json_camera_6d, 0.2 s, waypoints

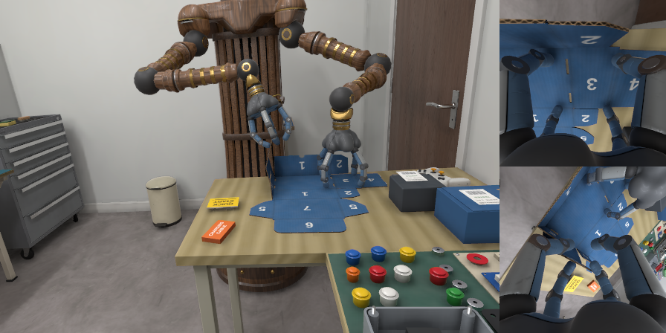R 96 -99 1177, 37 93 -6, -17 0 -99, 50, tips 0 -35 179, 35 0 179, 0 35 178, -34 0 179. L 334 38 1171, 8 95 30, 78 -25 58, 144, tips 0 82 179, 82 0 179, 0 -82 179, -82 0 179. Base. Camera 440, -8 -95 -31
{"right": {"position": [0.096, -0.099, 1.177], "rotation": [0.916, -0.370, -0.158, -0.169, 0.004, -0.986], "gripper": 0.050, "thumb": [0.000, -0.035, 0.179], "index": [0.035, 0.000, 0.179], "middle": [0.000, 0.035, 0.178], "ring": [-0.034, 0.000, 0.179]}, "left": {"position": [0.334, 0.038, 1.171], "rotation": [-0.625, -0.192, 0.757, 0.777, -0.246, 0.579], "gripper": 0.144, "thumb": [0.000, 0.082, 0.179], "index": [0.082, 0.000, 0.179], "middle": [0.000, -0.082, 0.179], "ring": [-0.082, 0.000, 0.179]}, "base": [0.000, 0.000, 0.000]}

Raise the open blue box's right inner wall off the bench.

{"right": {"position": [0.097, -0.098, 1.177], "rotation": [0.915, -0.371, -0.157, -0.167, 0.006, -0.986], "gripper": 0.050, "thumb": [0.000, -0.035, 0.179], "index": [0.035, 0.000, 0.179], "middle": [0.000, 0.035, 0.179], "ring": [-0.033, 0.001, 0.178]}, "left": {"position": [0.333, 0.048, 1.176], "rotation": [-0.617, -0.195, 0.762, 0.783, -0.247, 0.571], "gripper": 0.142, "thumb": [0.000, 0.081, 0.179], "index": [0.087, 0.000, 0.179], "middle": [0.000, -0.080, 0.179], "ring": [-0.083, -0.003, 0.180]}, "base": [0.000, 0.000, 0.000]}
